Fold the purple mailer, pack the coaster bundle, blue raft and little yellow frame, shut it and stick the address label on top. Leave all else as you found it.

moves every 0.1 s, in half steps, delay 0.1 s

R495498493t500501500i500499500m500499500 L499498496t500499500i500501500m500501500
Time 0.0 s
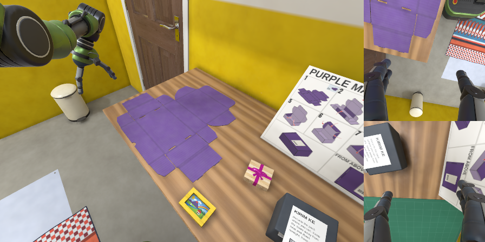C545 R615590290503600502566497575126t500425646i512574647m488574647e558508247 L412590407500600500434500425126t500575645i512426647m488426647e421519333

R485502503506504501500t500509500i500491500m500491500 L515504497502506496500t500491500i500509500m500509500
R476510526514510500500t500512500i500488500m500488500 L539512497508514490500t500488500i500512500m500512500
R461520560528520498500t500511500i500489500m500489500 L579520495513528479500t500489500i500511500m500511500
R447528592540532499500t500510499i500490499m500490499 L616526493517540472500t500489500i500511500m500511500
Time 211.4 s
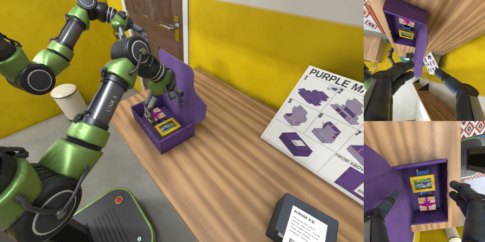C545 R488592364501600501415501447101t500440645i512558646m488558646e439566278 L459561434565556448562500578040t500529646i512472647m488472647e375564375

R515478458
hold
hold
hold
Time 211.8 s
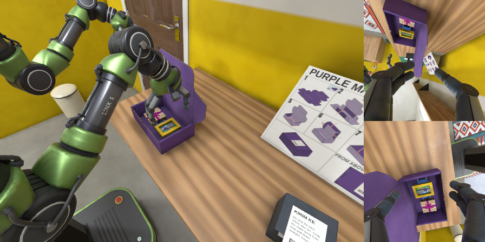C545 R492586355500600500412500453101t500440645i512558646m488558646e438566275 L459561434565556448562500578040t500529646i512472647m488472647e375564375

L497502497
R499512499e508508517 L497510497e510506516
R499528499e508526517 L499528496e511522517
R497548497e510542516 L499546496e510540516
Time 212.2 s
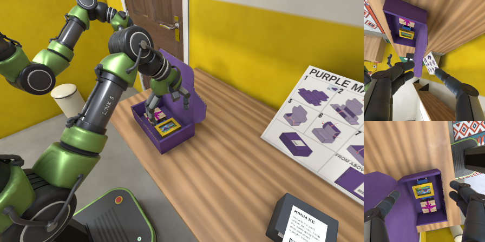C545 R492586355500600500412500453101t500440645i512558646m488558646e438566275 L459561434565556448562500578040t500529646i512472647m488472647e375564375

R497560497e508552514 L500560497e510550516
R499564499e508556514 L499562499e510552516
R500558497e510556516 L499556499e511552517
R500542497e511548520 L497540497e512544519
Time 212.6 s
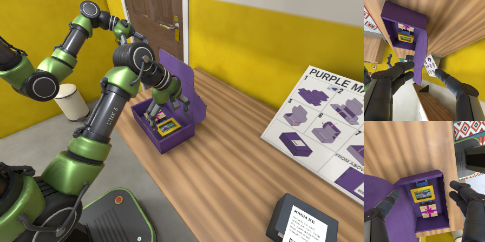C545 R491594355500600500412500453101t500440645i512558646m488558646e438574275 L459570434565556448562500578040t500529646i512472647m488472647e375572375

L497522497
hold
hold
R497502497
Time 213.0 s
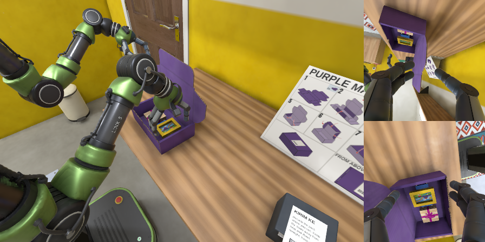C545 R492599355500600500412500453101t500440645i512558646m488558646e438580275 L459575434565556448562500578040t500529646i512472647m488472647e375578375

hold
hold
R513490482513504505500t500504500i500496500m500496500
R532476464527508511500t500512500i500488500m500488500
R558458439545514518500t500512500i500487500m500488500
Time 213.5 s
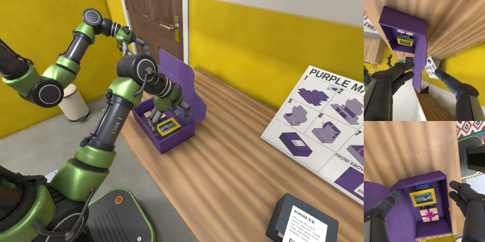C545 R492599354499600503411500454097t500442645i512557646m488557646e438580275 L458575434565556448562500578040t500529646i512472647m488472647e375578375

R577444427557516525500t500512500i500488500m500488500
R594436436567514530500t500512500i500488500m500488500
R604432459574510532500t500512500i500488500m500488500
R606438490576504533500t500512500i500488500m500488500
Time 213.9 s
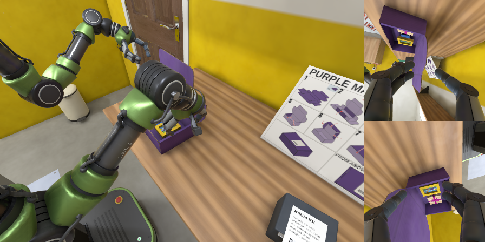C545 R505590345486593534408500461067t500457645i512542646m488542646e435580270 L458575433565556448562500578040t500529646i512472647m488472647e375578375

R601446517576498533500t500512500i500488500m500488500 L501504499
R578462539570494530500t500508499i500494500m500494500 L516514490500504500500
R547480552563492526500t500502500i500498500m500498500 L530526480
R513504557543494517500t500506499i500495499m500495499 L540536470499506501500
